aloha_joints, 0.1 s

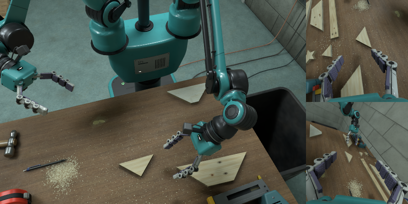R joints 56 21 136 72 104 64, 448 -372 240, 63 71 -30, 77 -54 34, 116. L joints -10 48 124 40 85 96, 655 -95 82, -2 -64 -76, -100 2 0, 89. Torso joints 18. Camera 907 -233 803, -55 16 -82, 28 96 0
[-0.170, 0.840, 2.159, 0.696, 1.475, 1.681, 0.76, 0.974, 0.366, 2.375, 1.253, 1.809, 1.123, 1.00, 0.018]

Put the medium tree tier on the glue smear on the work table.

[-0.069, 0.893, 2.118, 0.700, 1.560, 1.583, 0.79, 0.974, 0.366, 2.374, 1.253, 1.809, 1.123, 1.00, 0.018]
